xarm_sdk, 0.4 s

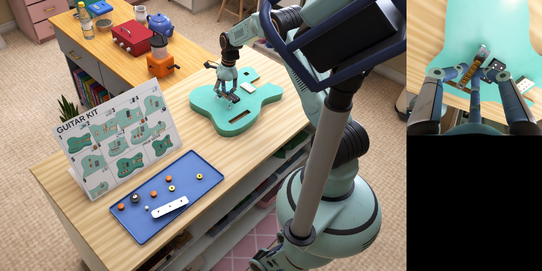R 567 -127 101, 1 8 -100, -5 -100 -8, 12, tips 0 -22 147, 6 7 144, -8 7 143. Base. Camera -225 743 1105, 49 -47 -74, -68 -73 1
arm.set_servo_cartesian([567.3, -127.0, 101.4, -175.2, -0.2, -2.6])
arm.set_gripper_position(70)
arm.move_thumb(0.0, -21.7, 146.6)
arm.move_index(5.6, 7.3, 143.8)
arm.move_middle(-7.7, 7.2, 143.4)
base.move(0.0, 0.0, 0.0)

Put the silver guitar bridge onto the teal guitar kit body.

arm.set_servo_cartesian([568.6, -130.0, 88.9, -175.5, -0.4, -2.7])
arm.set_gripper_position(0)
arm.move_thumb(0.0, -9.6, 141.7)
arm.move_index(0.6, -2.7, 138.8)
arm.move_middle(-2.9, 1.8, 139.9)
base.move(0.1, 0.1, 0.0)
